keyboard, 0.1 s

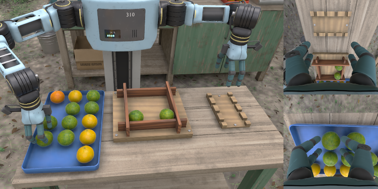R -328 626 522, 0 100 0, -10 0 99, 49, tips 19 -32 131, 19 33 131, -19 33 131, -19 -33 131. L 339 492 711, 0 100 0, 10 0 -99, 100, tips 19 58 131, 19 -58 131, -19 -58 131, -19 58 131. Base. Camera 692, 2 65 76, 100 -3 0

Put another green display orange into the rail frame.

R> f3 x9 thumb 0 1 0 index 0 -1 0 middle 0 -1 0 ring 0 1 0 L> x1
